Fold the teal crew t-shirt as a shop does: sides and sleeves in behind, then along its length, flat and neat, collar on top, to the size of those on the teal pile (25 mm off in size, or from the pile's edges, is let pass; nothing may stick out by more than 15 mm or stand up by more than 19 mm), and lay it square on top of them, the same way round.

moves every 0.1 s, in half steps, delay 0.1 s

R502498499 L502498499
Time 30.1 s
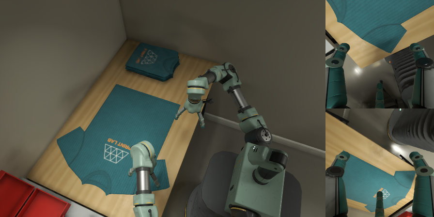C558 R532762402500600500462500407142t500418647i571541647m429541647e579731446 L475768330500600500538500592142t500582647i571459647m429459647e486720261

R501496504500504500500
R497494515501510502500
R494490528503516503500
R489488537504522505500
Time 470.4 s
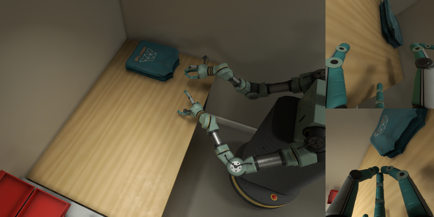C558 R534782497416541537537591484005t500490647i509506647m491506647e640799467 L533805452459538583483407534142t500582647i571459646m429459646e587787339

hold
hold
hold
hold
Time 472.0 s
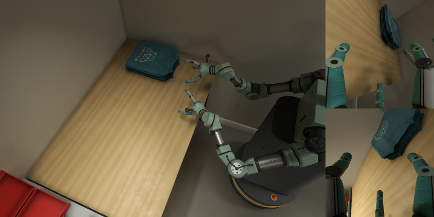C558 R537778498417539540535592483142t500420647i569540647m431540647e640800466 L534798449456539581481408534142t500582647i571459646m429459646e587785337

R512484506501504502500 L505470491
R512484506501504502500 L506468488497496500500
R512482506501504502500 L506468488497496500500
R514482504501504502500 L506468488497494500500
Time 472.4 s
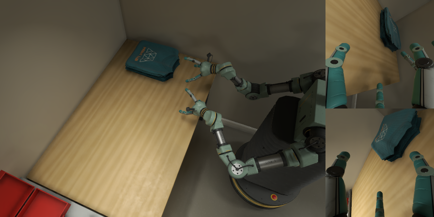C558 R539776499418538542534593483142t500418647i571541646m429541647e640800466 L535793447454540579479409535142t500582647i571459646m429459646e586783336

R514482504500504503500 L506468488499494498500
R514482504500506503500 L506468488499494498500
R513482507 L506466488499494498500
R513482507503506503500 L507466489497494500500
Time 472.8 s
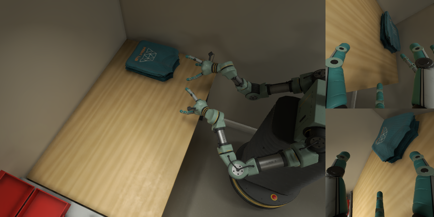C558 R541774500419537545532593482142t500418647i571541646m429541647e640799466 L535788444451541577477409535142t500582647i571459646m429459646e585780334

R513482507 L506466488497494500500
R514482504503504503500 L508466488497494500500
R514482504501504502500 L506468488499494498500
R514482504501506502500 L506466488499496498500
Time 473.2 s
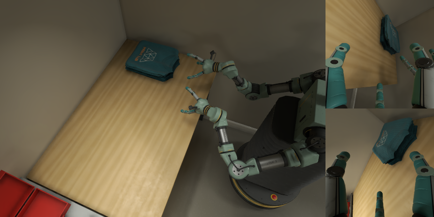C558 R542771501419535547531594483142t500418647i571541646m429541647e640799465 L535783442449543574476410535142t500582647i571459646m429459646e584777333

R512482506501506502500 L506468488499496498500e497490500
R512482506 L506468488497494500500
R512482506500504503500 L507468489497494500500
R513484507500504503500 L507468489497494500500
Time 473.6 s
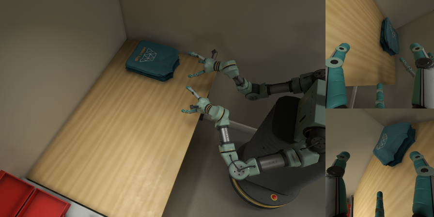C558 R544768502420534550529594482142t500418647i571541646m429541647e639799465 L536778440447544572474410535142t500582647i571459646m429459646e584775332

R515484506501504502500 L507468489
R514484504501504502500 L507470489499496498500
R511484504501504502500 L505470491499496498500
R511486504501504502500 L504472489499494498500
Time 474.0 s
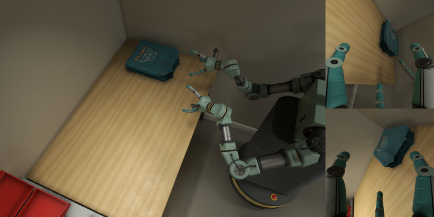C558 R546766503421533552528594482142t500418647i571541646m429541647e639799465 L536773438445545571472411535142t500582647i571459646m429459646e583771332

R512486506501504502500 L505474491
R512486506501504502500 L505476491497496500500
R509486505501504502500 L505476493497496500500
R508486504 L505478493
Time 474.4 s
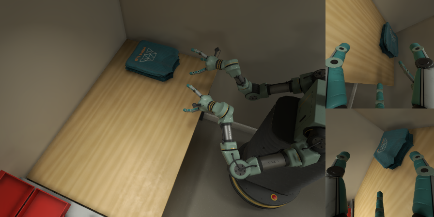C558 R547764503422532554527595482142t500418647i571541646m429541647e639798464 L537769436444546569471411535142t500582647i571459646m429459646e582768331

R508488504501502502500 L505478493500496500500
R510490502500502503500 L505480493500496500500
R508492504 L503482495
R508492504501502502500 L505486496499498498500
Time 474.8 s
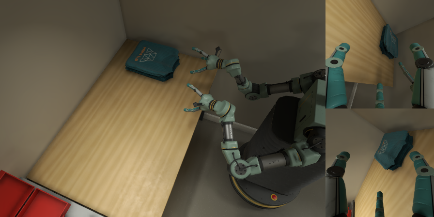C558 R548762504423531555525595482142t500418647i571541646m429541647e639798464 L537766435442546567470411535142t500582647i571459646m429459646e582766331

L503490497
R504494502500502500500
hold
hold
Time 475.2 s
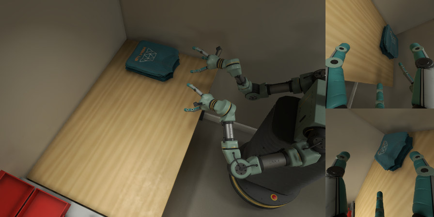C558 R549762504423531556525595482142t500418647i571541646m429541647e639798464 L537765434442547567469412535142t500582647i571459646m429459646e582764331

hold
hold
hold
R504498502
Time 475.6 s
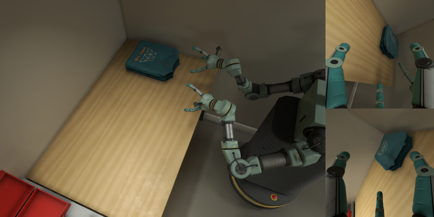C558 R549762504423531556525595482142t500418647i571541646m429541647e638797464 L537765434442547567469412535142t500582647i571459646m429459646e582764331

hold
hold
R504498502
hold
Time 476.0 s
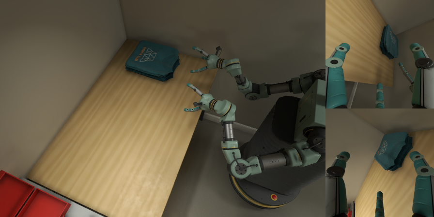C558 R549762504423531556525595482142t500418647i571541646m429541647e638798464 L537765434442547567469412535142t500582647i571459646m429459646e582764331

done
